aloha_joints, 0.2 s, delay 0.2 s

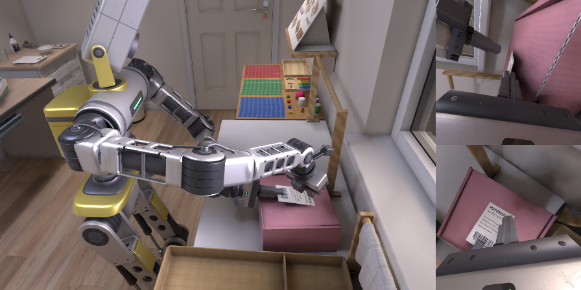R joints 91 21 -109 66 -81 49 -1, 612 -78 154, 30 29 -91, 70 -72 0, 0. L joints 43 5 -87 83 -38 -80 5, 522 -47 126, 98 2 -17, -17 -1 -98, 0. Torso joints 434. Base. Camera 418 -803 810, -9 83 -55, 100 6 -6
[0.749, 0.080, -1.519, 1.447, -0.655, -1.397, 0.091, 0.00, 1.582, 0.371, -1.903, 1.148, -1.415, 0.847, -0.025, 0.00, 0.434, 0.000, 0.000, 0.000]

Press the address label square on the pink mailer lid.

[0.749, 0.080, -1.519, 1.447, -0.654, -1.398, 0.090, 0.05, 1.578, 0.352, -1.902, 1.132, -1.417, 0.847, -0.019, 0.01, 0.434, 0.000, 0.000, 0.000]
